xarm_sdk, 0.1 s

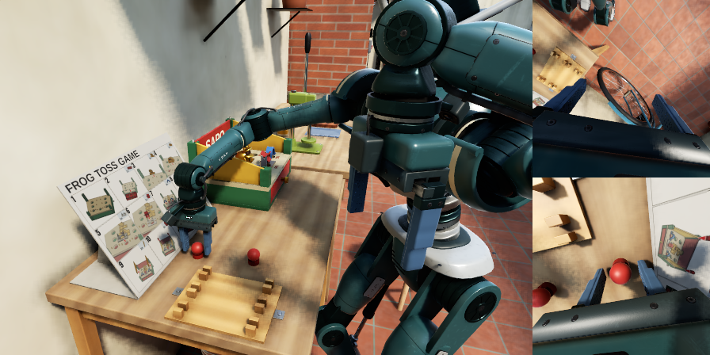R 530 -157 28, -1 1 -100, 87 -50 -1, 54. L 319 314 354, 0 1 -100, 0 100 1, 110. Base. Camera 532 605 563, -22 -89 -40, -97 24 1
right.set_servo_cartesian([529.6, -157.4, 27.6, -179.4, -0.3, 60.3])
right.set_gripper_position(414)
left.set_servo_cartesian([319.1, 313.9, 353.5, 179.7, 0.3, -179.9])
left.set_gripper_position(850)
base.move(0.0, 0.0, 0.0)

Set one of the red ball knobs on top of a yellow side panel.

right.set_servo_cartesian([529.1, -157.0, 27.5, -179.4, -0.7, 60.2])
left.set_servo_cartesian([319.2, 314.1, 353.5, 179.7, 0.3, -179.9])
